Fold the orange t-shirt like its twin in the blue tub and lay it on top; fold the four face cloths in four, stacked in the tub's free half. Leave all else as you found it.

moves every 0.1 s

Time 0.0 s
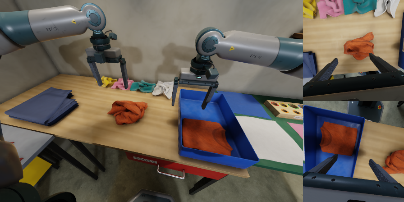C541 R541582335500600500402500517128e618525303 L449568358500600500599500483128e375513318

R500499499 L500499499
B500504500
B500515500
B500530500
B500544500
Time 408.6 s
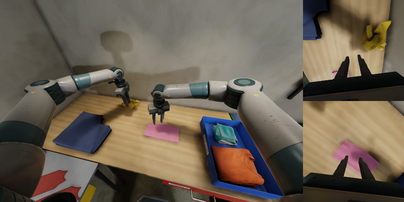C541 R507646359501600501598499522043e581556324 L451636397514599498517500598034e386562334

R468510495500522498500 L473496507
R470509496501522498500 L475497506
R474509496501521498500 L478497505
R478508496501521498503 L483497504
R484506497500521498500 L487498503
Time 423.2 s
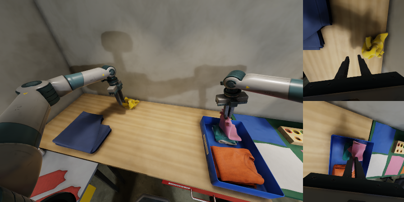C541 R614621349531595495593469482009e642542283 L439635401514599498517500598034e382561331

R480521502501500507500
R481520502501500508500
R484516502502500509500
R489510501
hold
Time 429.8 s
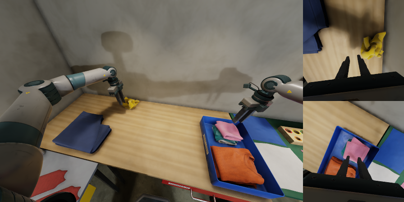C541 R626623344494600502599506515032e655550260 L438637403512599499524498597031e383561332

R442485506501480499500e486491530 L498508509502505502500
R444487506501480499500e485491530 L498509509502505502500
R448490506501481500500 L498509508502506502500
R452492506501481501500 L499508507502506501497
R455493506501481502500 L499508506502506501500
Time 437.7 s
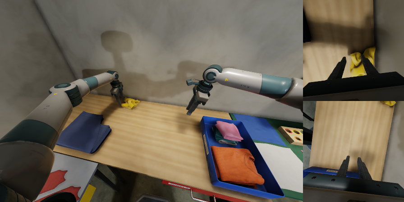C541 R556617358483598504521500598032e630548297 L429652424505600506519493598059e400569339

hold
hold
hold
L501511499500500501487
L502522500
L503530499
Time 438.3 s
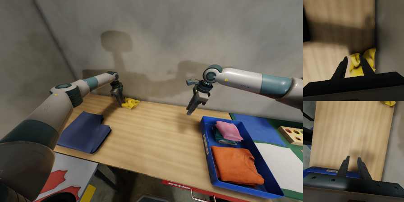C541 R556617358483598504521500598032e630548297 L429654424505600506517493598046e401570340

L503528499
L501521499
L500515498
L500508499
hold
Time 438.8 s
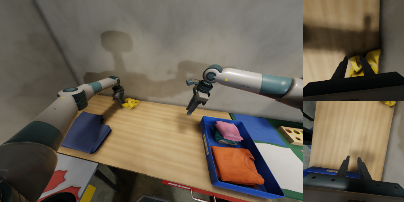C541 R556617358483598504521500598032e630548297 L429663425504600506518493598046e405575340

hold
hold
hold
L500499498500500500478
L500499499500500500460
L501499500500500500467
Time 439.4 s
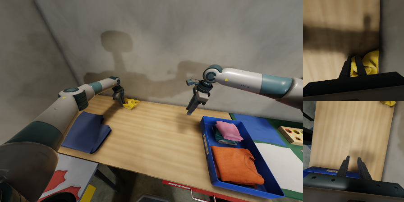C541 R556617358483598504521500598032e630548297 L429664425504600506517493598011e405576340

L501498500
hold
L501497499
L501497498
L501496498
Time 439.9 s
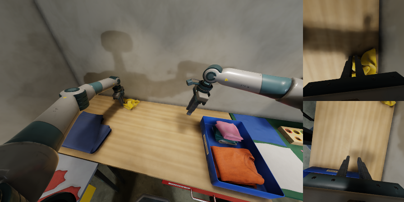C541 R556617358483598504521500598032e630548297 L430664425504600506517493598011e406575340

hold
hold
hold
hold
L501493496500500499500
L502486495
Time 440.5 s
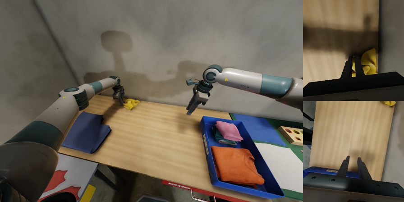C541 R556617358483598504521500598032e630548297 L430663425504600506517493598011e405575340

L504475492500500498500
L507466490500500498500
L508460488500500497500
L510458487
L511458487499501497500
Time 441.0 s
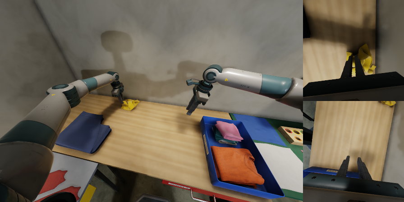C541 R556617358483598504521500598032e630548297 L432651422507600507517492598010e397569338

L513460487
L515460486499500497500
L517461485499500497500
L520460485
L521460484499500497500
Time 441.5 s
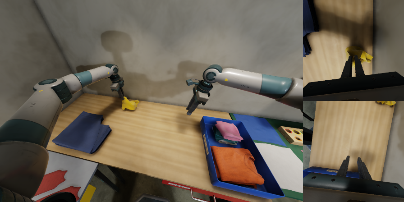C541 R556617358483598504521500598032e630548297 L438635417511599506517492598010e392562337

L524460483
L524461482499501497500
L525461482
L525462482499501497500
L526463481
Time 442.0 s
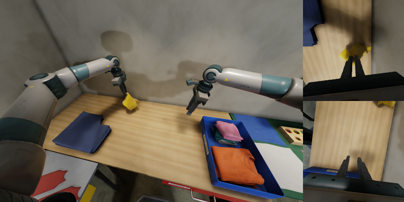C541 R556617358483598504521500598032e630548297 L448620411514599505518492598010e390555336

L527464481499500497500
L528464480499500497500
L529463480e507483503
L530464479499500497500e507484503
L531465478e510482504
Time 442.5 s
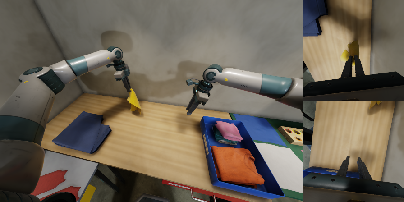C541 R556617358483598504521500598032e630548297 L459606403517598504517493598010e390549336

L533467478499501497500
L534469478499501497500
L535470478
L536472478499500497500
L539475477499500497500
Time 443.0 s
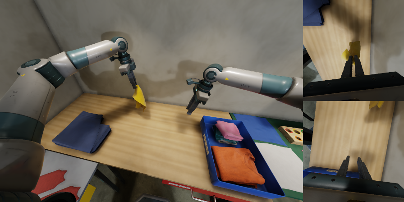C541 R556616358483598504521500598032e630547297 L472593395521598504517493598010e394542338

L544477477
L550478475500501497500
L554479474500501497500
L555480475499501496500
L551482477499500496500
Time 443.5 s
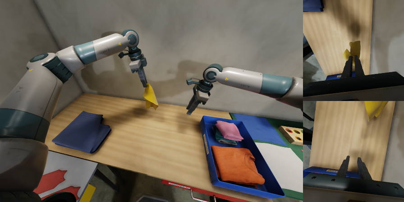C541 R556616358483598504521500598032e630547297 L491585386524597503518493598010e403538341

L542485481499500496500
L531489485
L518493491500500497500
L508497495
hold
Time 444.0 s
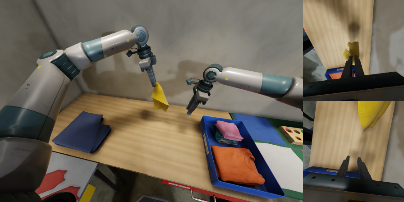C541 R556616358483598504521500598032e630547297 L503581380528596502517493598010e409536343

hold
hold
hold
hold
hold
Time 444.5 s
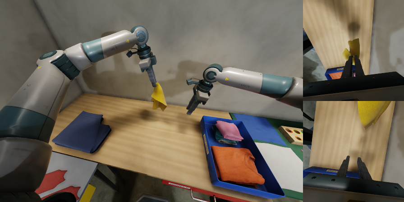C541 R556616358483598504521500598032e630547297 L503581380529596502517493598010e409537343

hold
hold
hold
hold
hold
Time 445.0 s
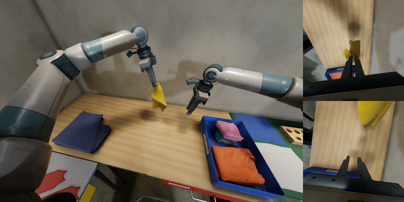C541 R556616358483598504521500598032e630547297 L503581380529596502517493598010e409537343

hold
hold
hold
hold
hold
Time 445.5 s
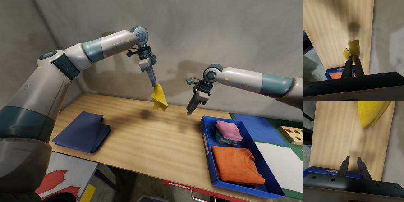C541 R556616358483598504521500598032e630547297 L503581380529596502517493598010e409537343

hold
hold
hold
hold
hold
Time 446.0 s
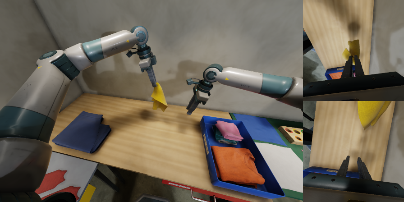C541 R556616358483598504521500598032e630547297 L503581380529596502517493598010e409537343

hold
hold
hold
hold
hold
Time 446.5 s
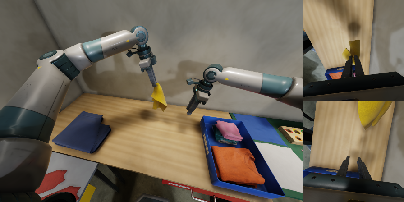C541 R556616358483598504521500598032e630547297 L503581380529596502517493598010e409537343

hold
hold
hold
hold
hold
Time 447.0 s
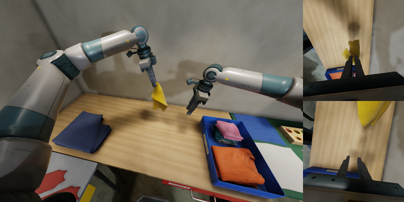C541 R556616358483598504521500598032e630547297 L503581380529596502517493598010e409537343

hold
hold
hold
hold
hold
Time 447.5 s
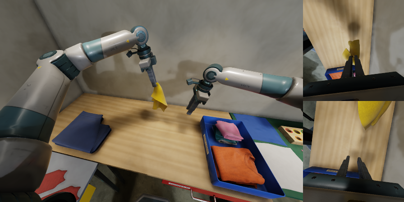C541 R556616358483598504521500598032e630547297 L503581380529596502517493598010e409537343

hold
hold
hold
hold
hold
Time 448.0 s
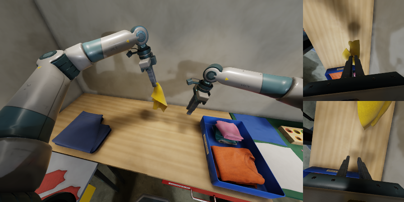C541 R556616358483598504521500598032e630547297 L503581380529596502517493598010e409537343

hold
hold
hold
hold
hold
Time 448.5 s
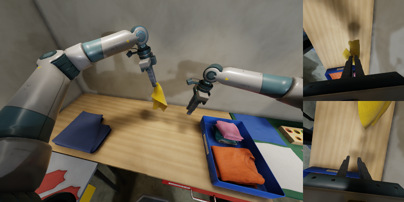C541 R556616358483598504521500598032e630547297 L503581380529596502517493598010e409537343

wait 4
R502499497500500501500 L506501496500501499500
R506499494500499502500 L513503493
R512500490501499503500 L524507488499501498500
R518501487501499503500 L534510484499500497500
R523502483501499503500 L542514481499500497500e524507507
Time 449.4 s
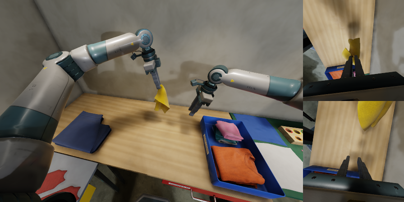C541 R560616355480598504520500598032e634548294 L511584377531595501518493598010e413538344

R526502481500498503500 L545517479500500496500
R525502481500498503500 L544519479
R523503482 L540520480500500496500
R521504483500499502500 L535520482499500496500
R519506483500500502500 L529521483498500496500
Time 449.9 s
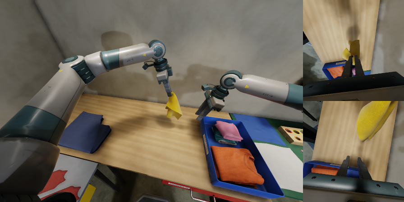C541 R569619348476597504518500598032e642551284 L527593370535594501517493598010e422542346

R517507483500500502500 L525523484497501496500
R515508483501500502500 L522524485497501495500
R512507486501500502500 L518526487497501495500
R509506489500500502500 L512527491497500496500
R505503493 L502527496498500497500
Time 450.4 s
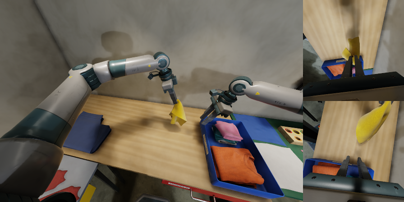C541 R575622343473596505518500598032e648554275 L535603365540592496518496598010e426550347

L492527500498500497500
R500499498500500500500 L481528505498500497500
L472528508497500497500
L468528510
R498499499 L466527511498500499500
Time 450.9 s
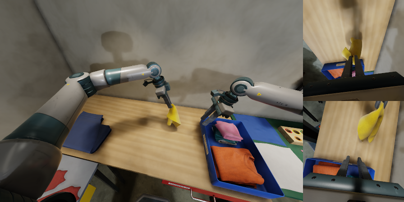C541 R575622342473596505518500598032e648554274 L527614368543590493518499598010e419559346

R498501499 L468527511
R497503499500500499500 L471527511499500500500
R495506500 L473527511
R493508500500500498500 L475527511
R492511501 L475526511
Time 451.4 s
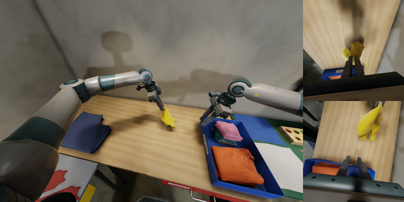C541 R574624343474596505518500598032e648555275 L517625373543590492518500598010e410566344

R490512501500500498500 L476526511
R490514501 L475526511
R488514501500500498500e491504513 L475527511
R487515502500500498500e490503515 L474529512
R486515503500500497500 L472531513501500502500e490512494
